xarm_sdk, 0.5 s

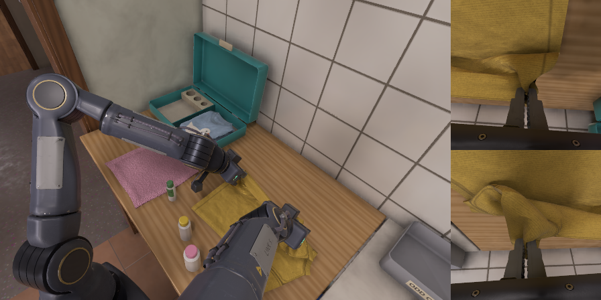R 541 -48 85, 68 5 -73, -9 100 -2, 4. L 560 162 67, 65 -8 -76, 11 99 -1, 4. Base. Camera 182 -180 670, 47 53 -71, 77 -64 3
right.set_servo_cartesian([541.0, -47.8, 84.9, -178.5, 43.0, -174.0])
right.set_gripper_position(28)
left.set_servo_cartesian([559.7, 161.8, 67.0, -179.3, 40.5, 174.2])
left.set_gripper_position(28)
base.move(0.0, 0.0, 0.0)

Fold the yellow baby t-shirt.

right.set_servo_cartesian([582.1, -45.3, 85.4, -179.7, 26.8, -167.5])
right.set_gripper_position(32)
left.set_servo_cartesian([588.2, 162.5, 64.2, -180.0, 24.9, 177.8])
left.set_gripper_position(32)
